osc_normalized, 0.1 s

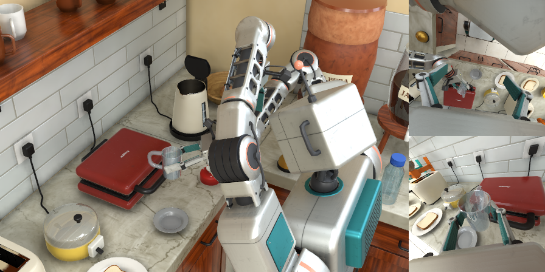R 620 -69 187, 80 48 -37, 50 -87 -4, 64. L 341 -21 461, 0 0 -100, 0 100 0, 144. Camera -82 1086 1262, 36 -73 -58, -89 -46 2

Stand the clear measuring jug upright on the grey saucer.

[-0.083, 0.096, -0.064, -0.013, -0.007, 0.121, 0.28, 0.000, 0.000, 0.000, 0.000, 0.000, 0.000, -1.00]
